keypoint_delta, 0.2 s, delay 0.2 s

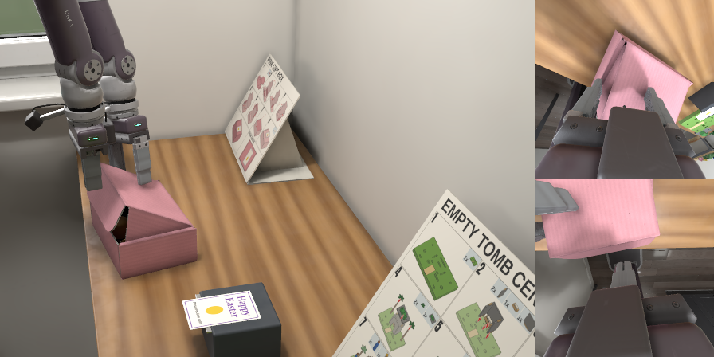R -310 649 1226, 1 100 1, 42 0 -91, 1. L -266 706 1366, 11 97 -22, 70 -23 -67, 77. Base. Camera 1673, 1 46 89, 100 -1 0

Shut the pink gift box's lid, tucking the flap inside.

R482529520499500496496501505 L501501500496501504502499498 B500500500
